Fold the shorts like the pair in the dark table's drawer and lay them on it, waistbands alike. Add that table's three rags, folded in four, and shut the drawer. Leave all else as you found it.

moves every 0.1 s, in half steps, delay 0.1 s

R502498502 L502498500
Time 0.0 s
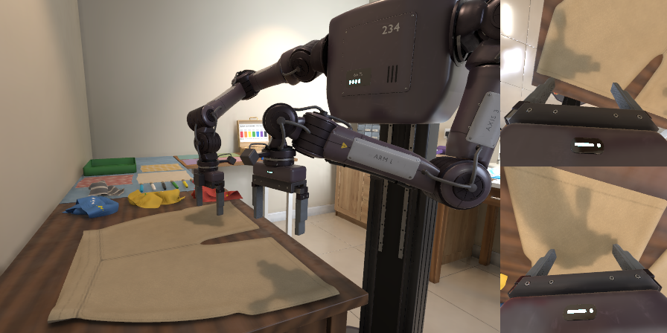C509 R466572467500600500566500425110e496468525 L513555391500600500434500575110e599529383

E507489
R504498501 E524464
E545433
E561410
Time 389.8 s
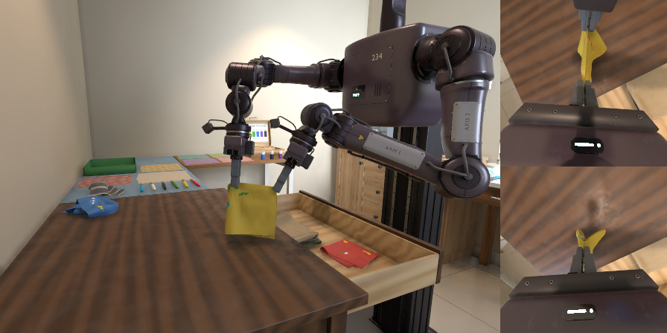C509 R489544433493598482523519596002e509459515 L515546426454588493523519595003e620533409

R510498506491526501500 L503498482490524498500
R510498506491526501500 L501496481490524498500
R513498505492526499500 L501498481491526496500
R515500506492526499500 L501498481491526496500
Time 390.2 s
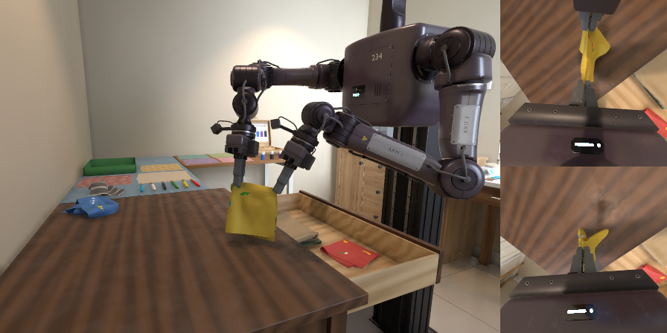C509 R491544434489597478542525588002e508461521 L515545422455589496541525588003e621534417

R513498505491526501500e498502514 L503498482490524498500
R513498505493526501500e498502514 L503498482490524498500
R513498505493526501500 L501498481491526501500
R516500504492526503500 L500500483491526501500
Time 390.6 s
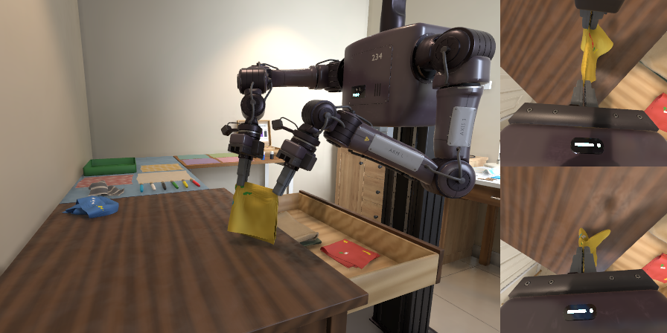C509 R494544435484596475556530577002e508463525 L515545418455589498556530577003e621535424

R516500502492526503500 L500498485491524501500
R517500500492526503500 L500498483491524501500
R519500501492526503500 L502498484490526503500
R522502500492526503500 L502498484490526503500
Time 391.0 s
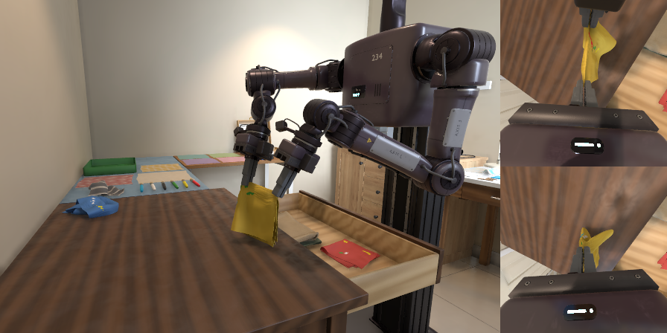C509 R497544435476593473571536560002e508465526 L515545414454589501571536561003e621535431

R522502500494526504500 L502498484490524503500
R522502498495526502500 L500500485491524501500
R522502498493524501500 L501498487491520501500
R520500499495518502500 L500498494496512500500e491498501
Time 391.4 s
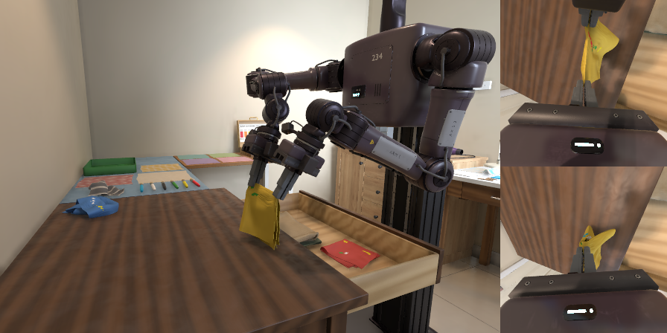C509 R501545435469591474580540545002e508468524 L515546410454589503579540546003e618534436

hold
L502498501
R502500501500502500500 Le497502486
R506500500497506501500 L503498499497504501500
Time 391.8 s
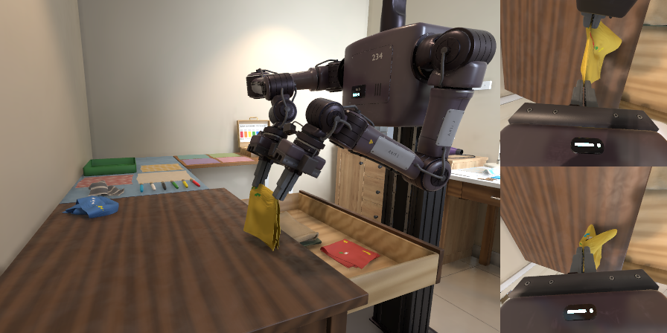C509 R503545434467591474582541540002e508468522 L515545410454589504581540543003e618534435

R511500500497510501500 L502500496496510500500
hold
L503498499
hold
